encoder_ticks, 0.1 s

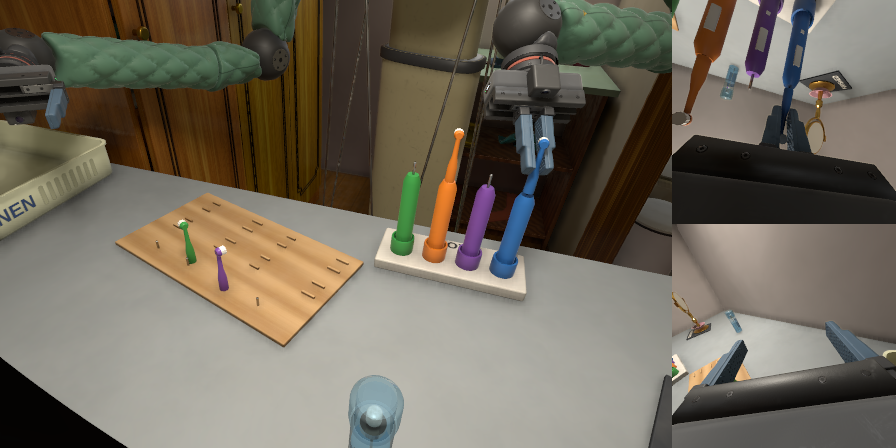R joints 13 3 6 89 78 -65 107, 836 -162 218, 55 83 -13, 83 -55 0, 110. L joints -29 38 -9 136 -20 -73 67, 475 405 195, 68 40 -61, -51 86 0, 10. Torso joints 946. Camera 1000 456 419, -68 -45 -58, -57 82 3
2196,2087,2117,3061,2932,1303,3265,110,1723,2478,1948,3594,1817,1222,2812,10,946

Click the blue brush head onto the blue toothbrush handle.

2197,2087,2116,3060,2931,1303,3267,110,1725,2480,1948,3584,1836,1225,2812,0,944
